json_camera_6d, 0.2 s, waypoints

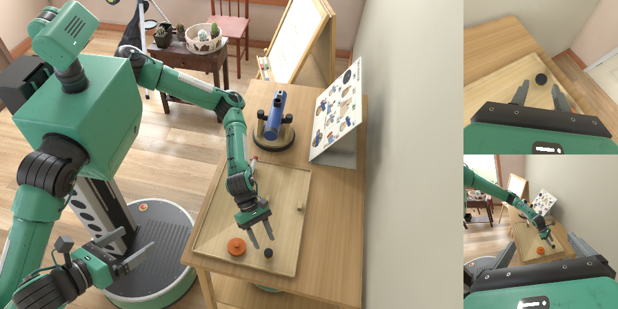R -221 194 763, 64 -36 68, 76 15 -63, 110. L 106 286 1113, 38 92 13, -86 40 -31, 48. Base. Camera 1100, -4 -66 -75
{"right": {"position": [-0.221, 0.194, 0.763], "rotation": [-0.129, -0.922, -0.365, 0.759, 0.145, -0.634], "gripper": 0.110}, "left": {"position": [0.106, 0.286, 1.113], "rotation": [0.337, -0.009, -0.941, -0.860, 0.403, -0.312], "gripper": 0.048}, "base": [0.000, 0.000, 0.000]}

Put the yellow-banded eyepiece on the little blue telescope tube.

{"right": {"position": [-0.221, 0.194, 0.763], "rotation": [-0.130, -0.922, -0.364, 0.759, 0.144, -0.635], "gripper": 0.110}, "left": {"position": [0.110, 0.296, 1.114], "rotation": [0.338, -0.009, -0.941, -0.860, 0.403, -0.312], "gripper": 0.048}, "base": [0.000, -0.001, 0.000]}
